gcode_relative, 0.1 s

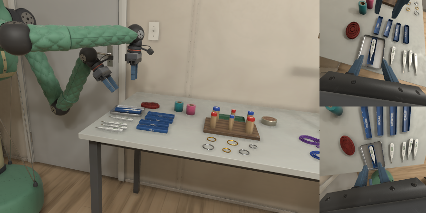R 842 261 972, 0 0 -100, 27 -96 0, 28. L 740 235 903, 62 18 -77, 27 -96 0, 52. Camera 1443 -789 1215, -38 87 -31, 91 41 6

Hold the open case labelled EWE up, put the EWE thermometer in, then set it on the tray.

M2
